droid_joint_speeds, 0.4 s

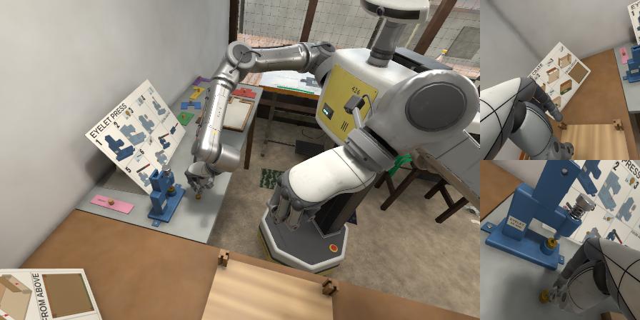R joints 98 14 -108 66 -102 78 -58, 665 23 46, 0 0 -100, 69 -73 0, 0, tips 17 41 134, 18 59 135, 7 47 76, -11 43 68. L joints 45 86 -11 127 82 -91 51, 547 392 388, 0 0 -100, -100 0 0, 22, tips 14 -24 134, 16 -78 135, 7 -47 80, -11 -43 72. Torso joints 696. Base. Camera 720 559 712, -27 -67 -69, -95 31 7

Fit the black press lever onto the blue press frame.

[0.01, 0.01, 0.01, 0.01, 0.01, 0.01, -0.01, 0.99, -0.002, -0.012, 0.003, -0.002, 0.014, 0.005, 0.000, 0.000, -0.010, 0.000, 0.001, -0.007, 0.02, -0.02, -0.01, -0.01, 0.01, 0.00, 0.02, 0.78, 0.000, 0.000, 0.000, 0.000, 0.000, 0.000, 0.000, 0.000, 0.000, 0.000, 0.000, 0.000, 0.000, 0.000, 0.000, 0.000]
